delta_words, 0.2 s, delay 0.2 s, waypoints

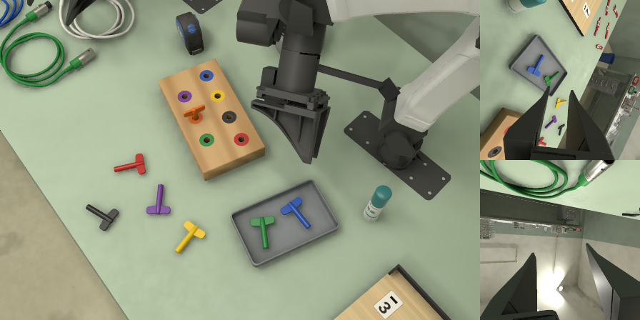R -363 671 660, -47 38 -79, 88 27 -40, 75. L 93 652 346, -16 73 -67, -39 -66 -64, 30. Camera 795, -2 89 46, 100 2 0

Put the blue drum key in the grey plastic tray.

L up 3 away 1 tipleft 1
